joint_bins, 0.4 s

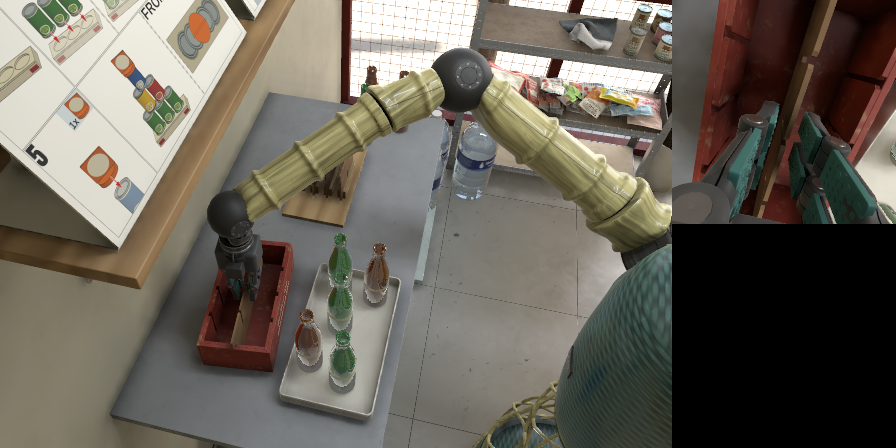R joints 121 11 50 77 -49 -70 126, 857 21 108, 0 1 -100, -98 -19 0, 22. Torso joints 527. Camera 468 631 1167, 19 -60 -77, -95 -30 0

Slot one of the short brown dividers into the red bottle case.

133 130 129 127 131 122 125 50 128
